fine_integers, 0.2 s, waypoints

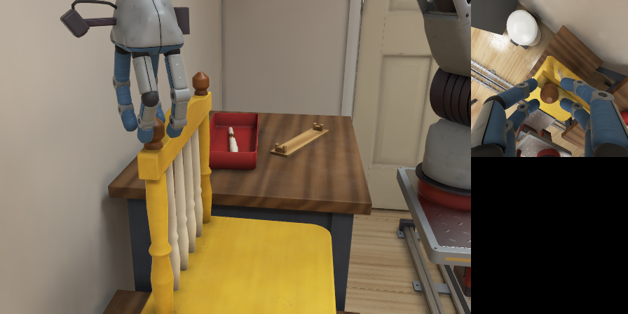R 806 365 1016, 0 0 -100, 62 -78 0, 33, tips 18 -25 147, 18 24 146, -18 24 147, -18 -24 147. Base. Camera 619 913 1191, 14 -92 -36, -99 -15 0
80572,36476,101554,-29618,-10371,12,3329,1836,-2497,14660,1842,2432,14632,-1842,2440,14653,-1842,-2402,14655,0,0,0

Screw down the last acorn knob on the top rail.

80369,36444,103821,-29620,-10369,17,4987,1836,-3343,14663,1842,3293,14632,-1842,3300,14653,-1842,-3274,14654,2,17,-1
